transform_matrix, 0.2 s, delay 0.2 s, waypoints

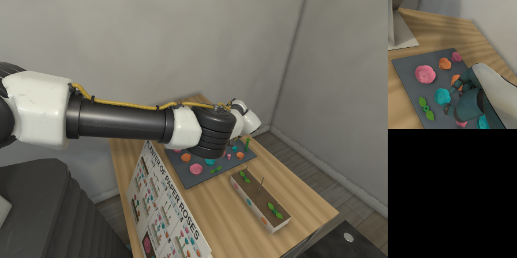R 249 -607 100, -2 7 -100, 73 69 3, 10, tips 15 29 125, 15 64 126, 6 43 74, -9 41 66, -21 39 59. Base. Camera -268 -396 697, 75 -18 -63, -27 -96 -5
matrix: -0.687 0.726 -0.018 0.249 0.724 0.687 0.066 -0.607 0.060 0.033 -0.998 0.100; gripper: 0.010; thumb: 0.015 0.029 0.125; index: 0.015 0.064 0.126; middle: 0.006 0.043 0.074; ring: -0.009 0.041 0.066; little: -0.021 0.039 0.059
base: 0.000 0.000 0.000

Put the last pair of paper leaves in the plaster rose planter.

matrix: -0.675 0.738 -0.001 0.223 0.738 0.675 0.012 -0.604 0.009 0.007 -1.000 0.062; gripper: 0.011; thumb: 0.014 0.028 0.125; little: -0.022 0.039 0.059
base: 0.000 0.000 0.001
